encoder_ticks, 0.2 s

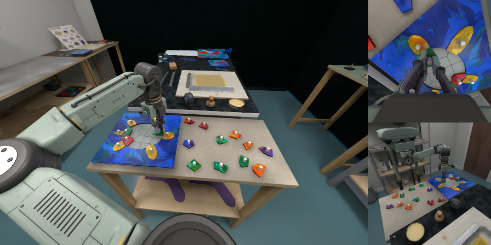R joints -76 102 77 108 -106 -98 89, 654 159 76, 0 -1 -100, -83 55 -1, 10. Torso joints 618. Base. Camera 239 7 495, 74 6 -67, 9 -100 0
1178,3208,2922,3280,843,931,3063,10,618,0,0,2048

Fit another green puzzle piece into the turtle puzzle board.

1086,3194,2911,3287,853,917,3192,7,618,0,0,2048
